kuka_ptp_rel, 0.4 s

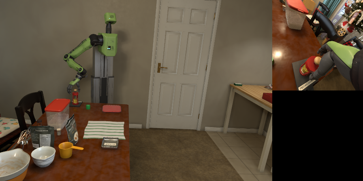R joints -36 45 119 -80 103, 258 -423 139, 2 3 -100, 28 -96 -2, 85, tips 15 -3 124, 21 97 125, 4 97 125, -12 97 121. Torso joints 855. Base. Camera 2306 -872 773, -84 47 -28, 47 88 6

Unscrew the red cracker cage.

PTP_REL {A1 16.36, A2 -10.78, A3 -9.49, A4 -24.93, A5 18.59}
GRIP(84.8)
